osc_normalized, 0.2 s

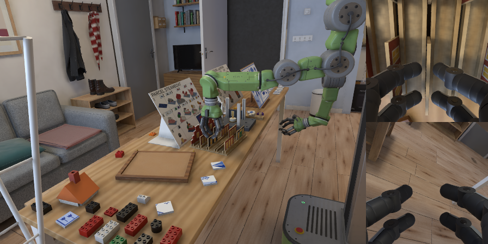R 322 -363 636, 88 -22 -42, 5 -84 55, 29, tips 18 -23 147, 18 22 147, -18 22 147, -18 -22 147. L 550 314 824, 0 0 -100, -99 11 0, 11, tips 19 14 146, 18 -14 146, -18 -13 147, -18 13 147. Base. Camera 130 1302 1278, 47 -81 -34, -87 -48 -7

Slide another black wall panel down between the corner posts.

[0.000, 0.000, 0.000, 0.000, 0.000, 0.000, 0.53, 0.000, 0.000, 0.000, 0.000, 0.000, 0.000, 0.000, 0.000, 0.000, 0.000, 0.000, 0.000, 0.000, -0.001, -0.029, 0.000, 0.000, 0.000, 0.95, 0.000, -0.015, 0.000, 0.000, 0.006, 0.000, 0.000, 0.013, 0.000, 0.000, -0.012, 0.000, 0.000, 0.000, 0.000]
